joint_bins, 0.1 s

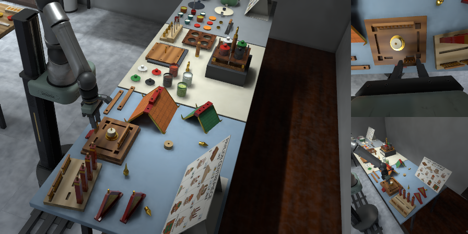R joints 70 20 32 121 -9 36 -37, 379 -282 1014, 14 0 -99, 6 -100 1, 35. Torso joints 577. Base. Camera 990 -1351 2149, -17 73 -66, 95 31 10

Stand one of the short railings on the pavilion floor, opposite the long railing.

122 124 129 139 130 120 137 0 128 128 128 128
